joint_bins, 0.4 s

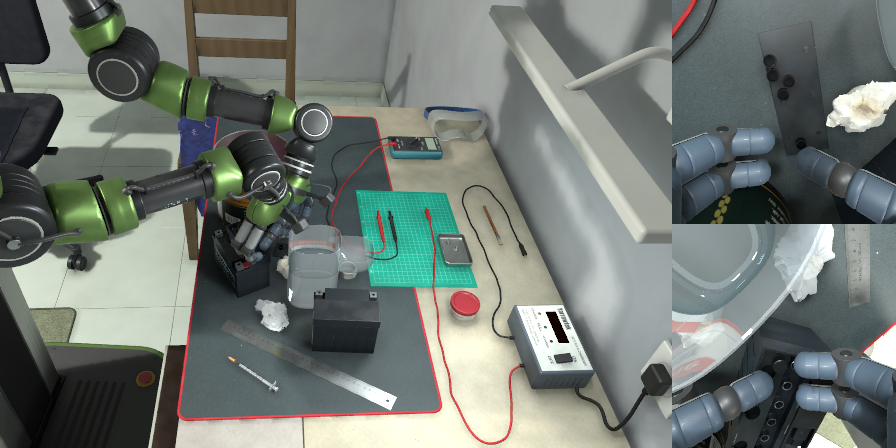R joints -32 10 81 17 -67 154, 464 45 88, -19 -11 -98, -54 -82 19, 13, tips 0 -16 129, 12 15 130, -12 14 130. L joints 0 15 65 36 -99 63, 520 157 41, 0 0 -100, -44 -90 0, 14, tips 0 16 129, 12 -15 131, -12 -15 131. Torso joints 724. Base. Camera 555 -709 862, 5 74 -67, 100 0 7

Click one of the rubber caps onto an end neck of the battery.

142 107 166 144 122 121 28 128 128 128 128 128 128 128 128 129 128 128 129 128 128 128 29 128 128 128 128 128 128 128 128 128 128 128 128 128
